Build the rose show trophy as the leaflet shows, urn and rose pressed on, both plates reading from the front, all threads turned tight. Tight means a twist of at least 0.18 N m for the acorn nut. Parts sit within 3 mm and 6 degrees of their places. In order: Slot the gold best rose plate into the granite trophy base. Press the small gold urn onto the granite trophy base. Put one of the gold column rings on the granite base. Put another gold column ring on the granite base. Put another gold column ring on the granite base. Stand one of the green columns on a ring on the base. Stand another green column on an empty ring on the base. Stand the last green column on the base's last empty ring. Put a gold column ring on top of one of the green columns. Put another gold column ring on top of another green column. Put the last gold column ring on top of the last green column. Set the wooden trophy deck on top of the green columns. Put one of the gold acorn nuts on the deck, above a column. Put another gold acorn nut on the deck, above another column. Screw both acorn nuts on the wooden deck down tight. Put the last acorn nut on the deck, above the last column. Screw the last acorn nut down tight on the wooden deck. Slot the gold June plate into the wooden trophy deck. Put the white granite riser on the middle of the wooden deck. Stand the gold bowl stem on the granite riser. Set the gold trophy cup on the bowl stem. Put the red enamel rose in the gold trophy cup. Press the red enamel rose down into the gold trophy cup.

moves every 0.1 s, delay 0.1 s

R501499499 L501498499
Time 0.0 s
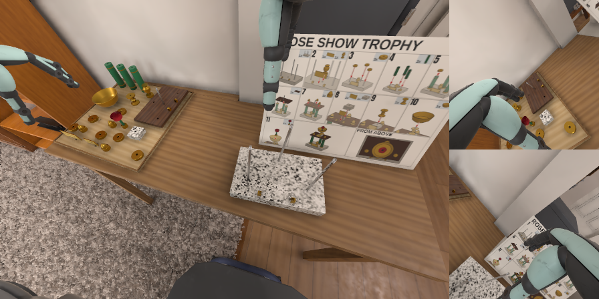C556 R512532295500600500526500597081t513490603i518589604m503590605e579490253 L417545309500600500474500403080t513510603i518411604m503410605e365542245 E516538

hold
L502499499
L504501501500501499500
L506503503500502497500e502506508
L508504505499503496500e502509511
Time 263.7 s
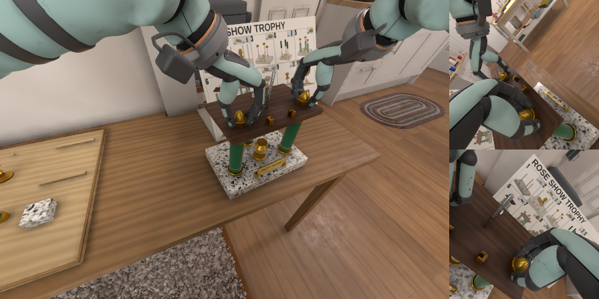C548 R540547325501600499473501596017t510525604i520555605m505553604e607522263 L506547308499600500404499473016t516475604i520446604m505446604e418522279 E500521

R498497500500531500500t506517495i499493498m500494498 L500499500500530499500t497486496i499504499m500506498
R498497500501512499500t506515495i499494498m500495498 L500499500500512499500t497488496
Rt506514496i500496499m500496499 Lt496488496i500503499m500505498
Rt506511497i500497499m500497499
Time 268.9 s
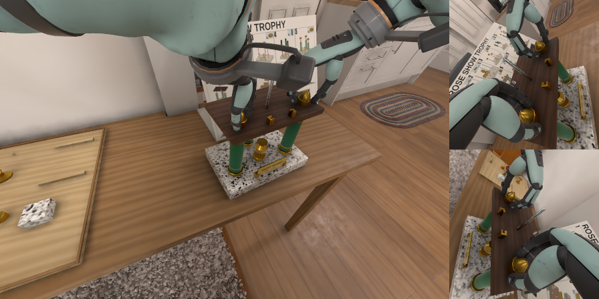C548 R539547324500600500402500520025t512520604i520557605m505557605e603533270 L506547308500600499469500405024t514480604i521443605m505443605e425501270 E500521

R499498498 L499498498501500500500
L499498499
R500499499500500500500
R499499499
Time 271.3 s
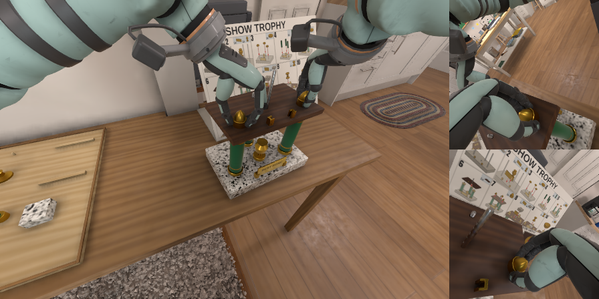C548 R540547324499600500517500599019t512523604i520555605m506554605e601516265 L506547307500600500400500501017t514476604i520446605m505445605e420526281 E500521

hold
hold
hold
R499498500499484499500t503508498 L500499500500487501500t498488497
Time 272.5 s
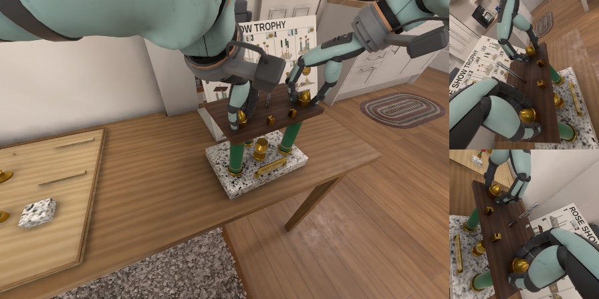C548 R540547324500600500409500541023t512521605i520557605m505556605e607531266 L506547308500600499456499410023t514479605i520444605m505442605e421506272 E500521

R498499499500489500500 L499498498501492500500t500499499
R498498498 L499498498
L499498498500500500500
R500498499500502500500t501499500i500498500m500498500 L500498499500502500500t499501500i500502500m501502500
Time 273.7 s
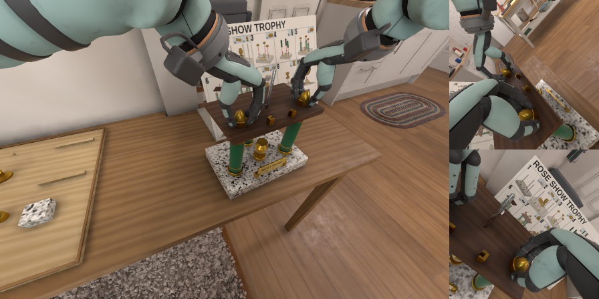C548 R540547324500600499473501596016t510525603i520554605m504553604e608524263 L506547307499600500406499465015t515475604i520447604m504446604e417519277 E500521

R499497499501530500500t506519494i499491497m501492497 L500498500500527499500t498482494i498508498m501507497
R499497499501510500500t505514496i499493498m500494498 Lt497487496i499505499m500505498
R499497499500502500500t505511497i499495498m500496498 Lt496490497i499504499m500504499
Rt505508498i499496499m500497499 Lt496492498i500503499m500502499
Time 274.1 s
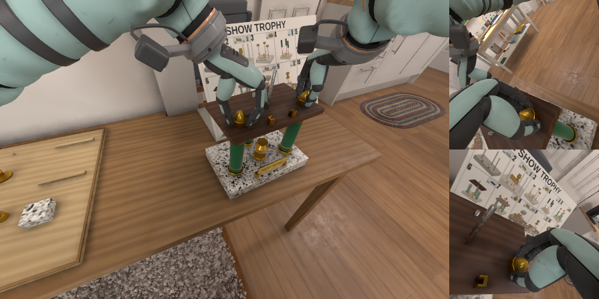C548 R540547324500600500510500599017t511524604i520554605m505553605e602517264 L506547307500600500400500496017t515476604i520447605m505446605e420526280 E500521

Rt504507498i499497499m500498499 L499499499t495494498i500501499m500501499
hold
Ri499496499
hold
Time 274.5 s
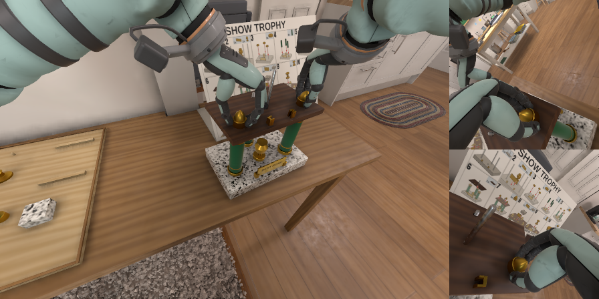C548 R540547324500600500510500599018t512523604i520555605m505554605e602517264 L506547307500600500400500496018t513477604i520446605m505445605e420526280 E500521

R499498499500499499500t504506499i499497499 Lt498495499
R498498500500488499500t501503500i500499500m500499500 L500498500500490500500t499498500i500501500m500501500
R498498500499474500500t499500500i500501500m500501500 L500498501500478500500t500501500i500499500m500499500
R499498499499461500500t500499500 L500498500500468500500t500501500
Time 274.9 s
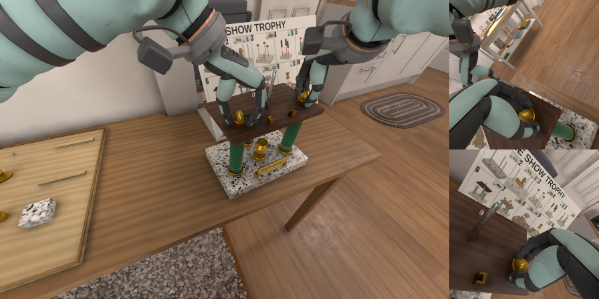C548 R540547324501600500497500600020t512522604i520555605m505554605e603518264 L506547307500600500401500485020t513478604i520446605m505444605e419525280 E500521

R499499499500452500500i500502500m500502500 L499499499500460500500t500501500i500498500m500498500
R500499499500448500500 L499499499500456500500
R500498499500447500500i500501500 L500498499500456500500m500499500
R500499499500447501500 L500498499500456500500
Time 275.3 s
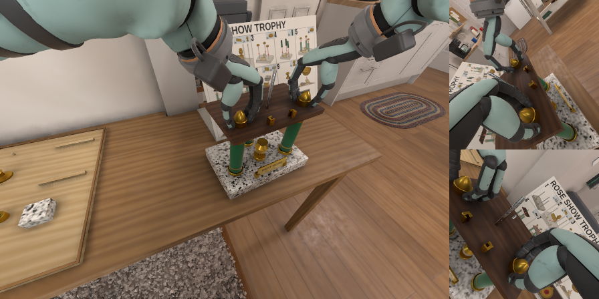C548 R539547324502600500431501572024t512520604i520557605m505556605e608527263 L506547308499600499428499431023t513479605i520444605m505443605e417514275 E500521

R500499499499448501500 L499498499500457500500
R499499499500465501500 L499497498501471500500
R498498499500487500500t499500500 L499497498501489500500
R498498499500497499500
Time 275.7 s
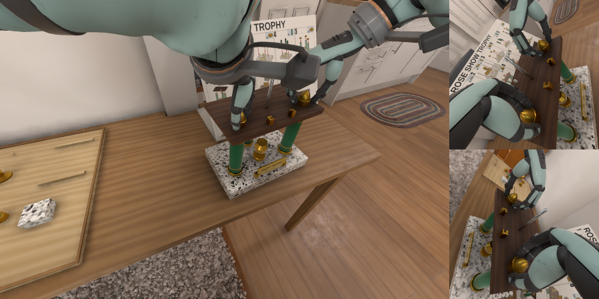C548 R539547324500600500402500519023t512521604i520557605m505556605e603533269 L506547308500600500471500404024t513480605i520444605m505443605e425501270 E500521

Lt501499499
Rt500500499
R500498498500501500500t501500500i500499500m500499500 L500499499t500498500m500501501
R500498498500507500500t501503500i500500501 L500499499500505500500t500497500i499500500m500501500
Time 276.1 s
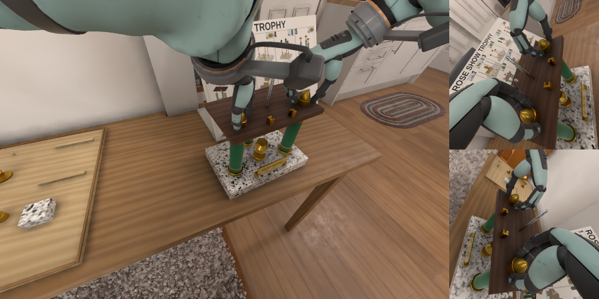C548 R539547324500600500402500518024t511520604i520557605m505556605e602533270 L506547308500600500471500404023t513479604i520444605m505443605e425501270 E500521

R500499499500515500500t502513498i499495499m500495498 L500499499500513500500t501483496i498507499m500507498
R499499499500527500500t503525491i499489496m500489495 L499499499500524500500t503471488i498514496m499513494
R499499499500538500500t504529488i498487495m500487494 L499499499500533500500t504467484i498516494m499515493
R499498499500544500500t505529488i498487496 L499499499500538500500t503471487i498513495m500513494
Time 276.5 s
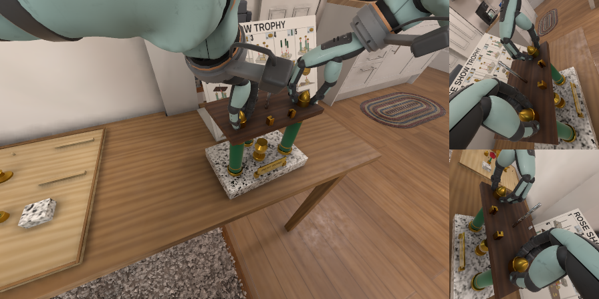C548 R540547324501600500412501548018t511524604i520554604m505554604e606532267 L506547307500600499446499416017t514475604i520447605m505445604e421506272 E500521

R499498499500545500500t505529488i498487496m499486494 L498498500500540500500t501472488i498512496m500514495
R498498499500545500500t506526489m499487495 L498498501500540499500t499475490i499511496m500512495
R498498499500545500500t506523491i499489497m499489496 L499498500500539499500t497478492i499510497m500510497
R498498499501545500500t507520493i499492497m500491497 L499499500500539499500t495482494i499508498m500507497
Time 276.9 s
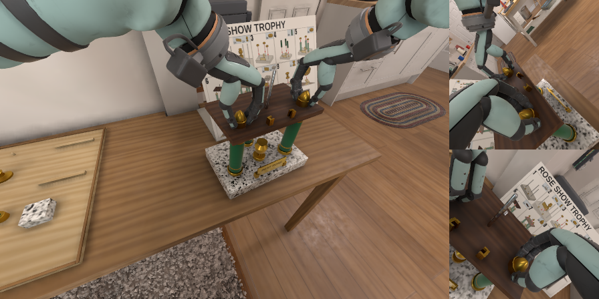C548 R540547324500600499463501593017t509525604i520554605m505554604e608525263 L506547307499600500408499461015t517474604i520447604m504446604e417518277 E500521

R499497499501545500500t507516495i499494498m500493497 L500499500500539500500t494486496i499505499m501506498
R499497499501530500500t507513497i499496499m500495498 L500499500500527500500t493489497i499504499m501504499
R499497500500511499500t508510497i499497499 Lt493492497i500502499m501503499
Rt508510498m499496499 L500499500500502500500t493494498m500502500
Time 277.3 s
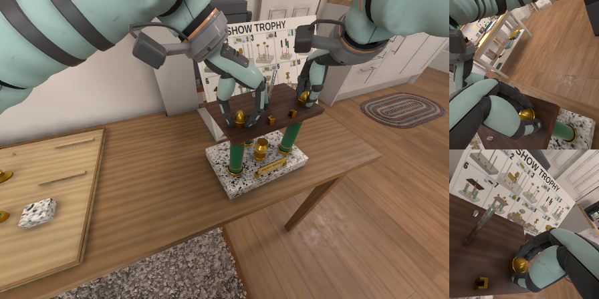C548 R540547324499600500514500599018t508524604i520554605m506554605e602516265 L506547307500600500400500505016t516476604i520447605m505446605e422527281 E500521

R499498499t509510498i499498500 Lt493494498i500501499m500501499
Rt508513497i499496499m499494498 L499499499t494491497i500502500m500503499
Lt495489497
Rt502513496i499494498m500492497 Lt496490497
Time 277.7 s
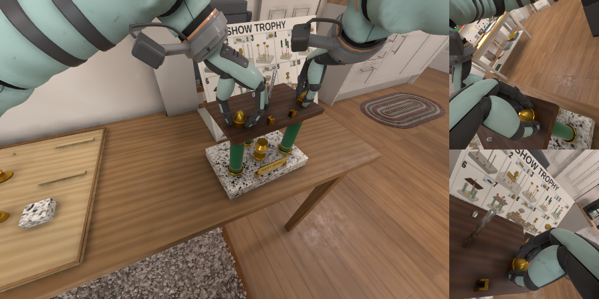C548 R540547324500600500515500599018t514524604i520554605m505555605e601516265 L506547307500600500400500506018t513476604i520446605m505445605e422527281 E500521

Li499503499
Ri499495499 Lt496491498
R500498499500496500500t501506499i500498500m500497499 L500499500500495500500t498496499i500501499m500502499
R500499499500488500500t501500500i500501500m499500500 L500499501500488500500t500500499i501500500m500499500
R499499499500475500500t500499500m500501500 L500499501500477500500t500501500i500499500
R499499499500462500500t499498500i500502500m500502500 L500499501500466500500t500501500i500498500m500498500
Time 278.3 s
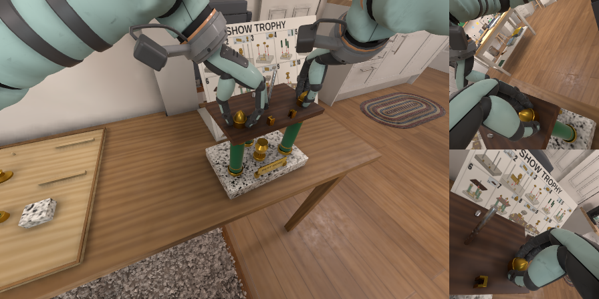C548 R540547324500600499506500600019t515523604i520555605m505555605e603517265 L506547307500600500400500497019t514477604i521446605m506444605e420526280 E500521

R500499499500455500500t499498500i500502500m500502500 L500498500500459500500t500501500i500498500m500498500
R501498499500453500500 L500497499500457500500t500501500
R500498499500453501500 L500497498500457500500
R500499499500453501500m500501500 L500498498501457500500
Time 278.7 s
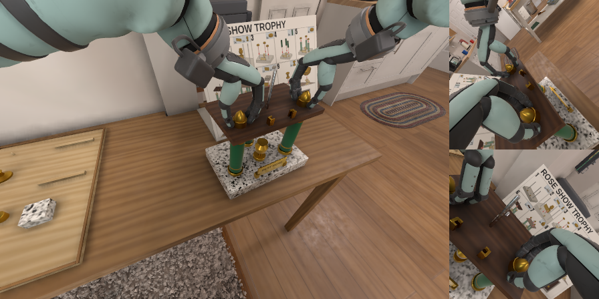C548 R540547324501600500445501583024t515521605i520557605m504557605e608526263 L506547308499600499419499442024t513480604i521444605m506442605e417516275 E500521

R500499500500453500500t499500500i500501500m501501500 L500499499501457500500
R499499500500453500500 L499498499500458500500i500498500
R499499499500465500500t499500500 L499498499500469500500
R499498499500485500500t499500500 L499498498501486500500t500499500
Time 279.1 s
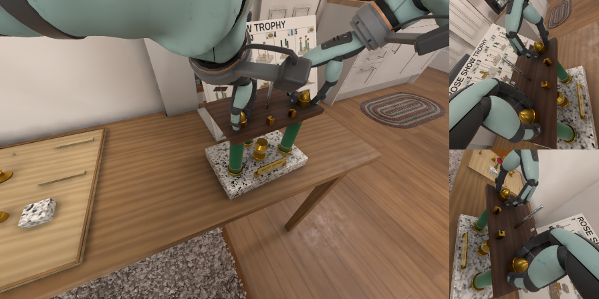C548 R540547324500600500403500526025t514521604i520558605m505558605e604533269 L506547308500600499471499404025t513480604i521443605m506442605e425501270 E500521

hold
Lt500498500
hold
hold
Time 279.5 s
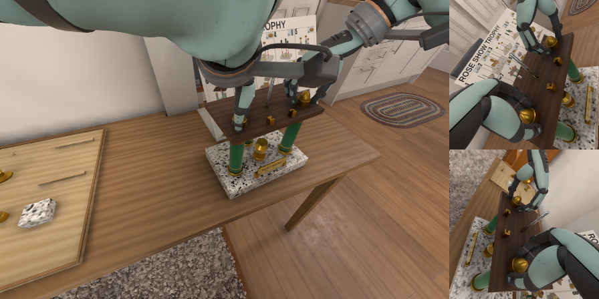C548 R540547324500600500401500513025t513520604i520558605m505558605e602533271 L506547308501600500483500401025t513480604i521442605m506442605e428499269 E500521

R499499498500511500500t500504500i500498500m500496500 L500498499500511501500i499502500m500503500
R499499498500524500500t500505500i500496500m500495500 L500498499500524501500t499500500i499504500m500505500
R500499499500537500500t500505500m500495500 L499499499499537500500
R499498499500548500500t500499500i500496501m500500499 L498499499499548500500i500504500m500505500
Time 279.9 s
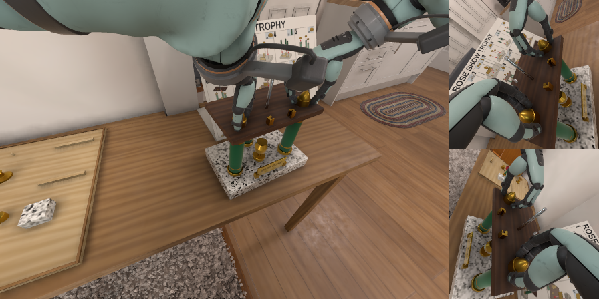C548 R539547324500600500405500530022t513522605i520556605m505556606e604533268 L506547308499600500466500406023t513480605i520443605m506444605e425502271 E500521

R499498499500552500500t501508498i499497499m500496498 L498499499500552499500i500504500m500500499
R499498498501552500500t503518495i499494498m500493497 L499498499500551499500t501494499i500501500m500503499
R499497498501545500500t504525491i498492497m499489496 L499498500500545499500t501485496i499504498m499506497
R499497499501537500500i498492497 L499499500500538499500t502478493i498509497m499510496
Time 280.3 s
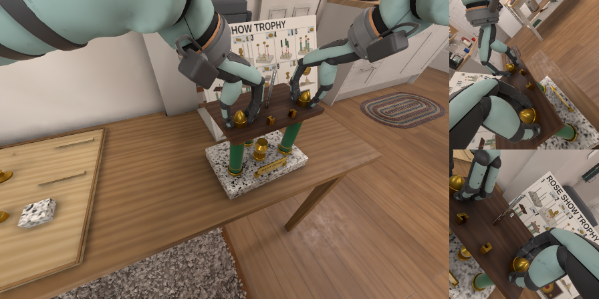C548 R539547324500600499452501588019t512523605i520554605m506555605e608525263 L506547307499600500411499455021t513479605i520446606m506445605e417519277 E500521

R499497499501532500500t505520493i498492497m499490496 L500499499500532499500t502479493i498511496m499510496
R498497499500528500500t507522492i499491497 L500499498499528500500t500479493i498512496
R498497499500525500500t509521492 L500499498500525500500i499512496
R498497499500522500500t511522492m500491496 L500499498500522500500
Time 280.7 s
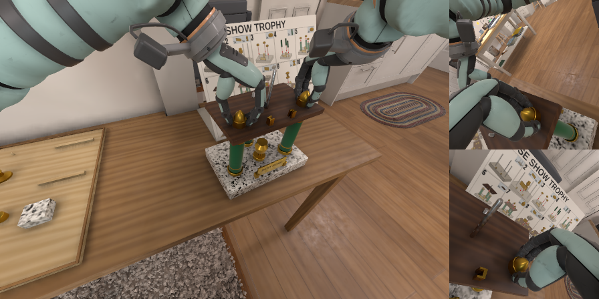C548 R540547324500600500501500600016t507525604i520554605m505553605e603518264 L506547308500600500400500505017t515476604i519445605m504448604e422527281 E500521

R498497499500513500500 L499498498500513500500t498479492
hold
Rt513522492
hold
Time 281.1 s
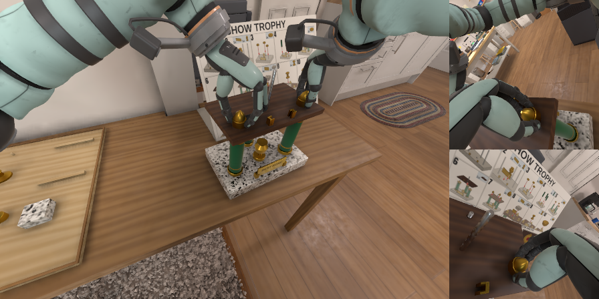C548 R540547324500600500521500598016t507525604i521553605m505553605e600515265 L506547308500600500403500526016t515476604i521446605m504448605e425529282 E500521

R499498499500500500500
Rt514522491i498492497 Lt496479493
hold
hold
R497497499t512519493m500493497 L499499498500499501500t497482494i498509497m501508497
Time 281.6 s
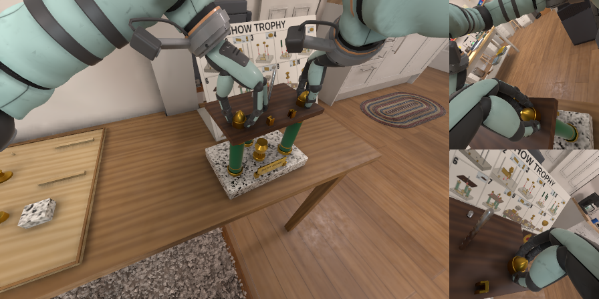C548 R540547324500600501521499598015t508525604i521554605m505553604e600515265 L506547308500600500403500526016t514476604i521446605m504448605e425529282 E500521

R497496500499498500500t505508498i499496499m500497499 L499499498500498501500t499492498i499504499m501503499
R497496500499495499500t500499500i499500500m500501500 L499499497500495500500t501500500i500499500m500499500
R497496499500489499500t500499500i500501500m500502500 L499499498500490500500t500501500
R497497498499472500500t500499500i500502500m500502500 L499499498500474500500t500501500i500498500m499498500
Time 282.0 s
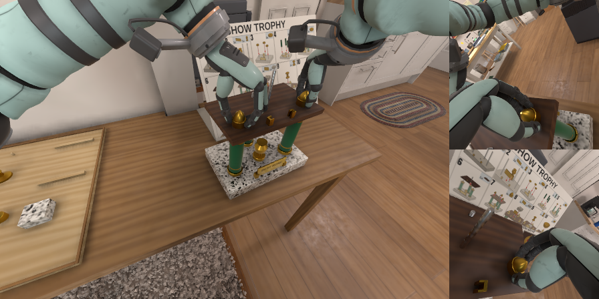C548 R540547324501600500515500599019t507523604i520554605m505554605e600515265 L506547307500600500402500520019t514478605i521445605m504447605e425529282 E500521

R498499498499456500500t501499500i501503500m500502500 L499498498500457501500t500502500i500498500m500498500
R500499499500449501500t501498500i500503500m500503500 L499498498500451500500i500497500m500498500
R500498499500451501500i500502500 L500498499501454499500t501502500i500498500m500498500
R500498500500470501500t500499500i500499500 L499498499501471499500i500499500
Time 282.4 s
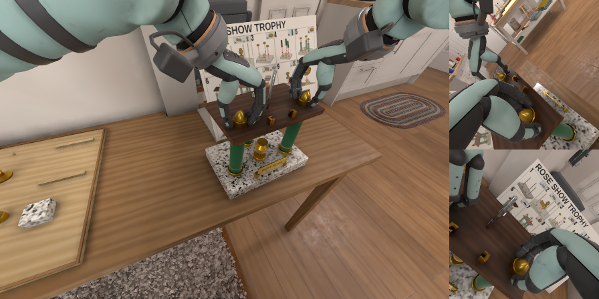C548 R539547324501600500452501588024t508521604i521557605m505557605e608524263 L506547307499600499409499459024t514480605i521442605m504444605e417522278 E500521

R500499500500490501500i500499500 Lt500501500i500501500m500499500
R499499499500498500500t502499500i500500501 Lt499500500i499500500m501498500
Rt503499500i499502500 L499498499500500500500
Rt505503500i499499500m500498500 Lt498497500i500502500m502502500
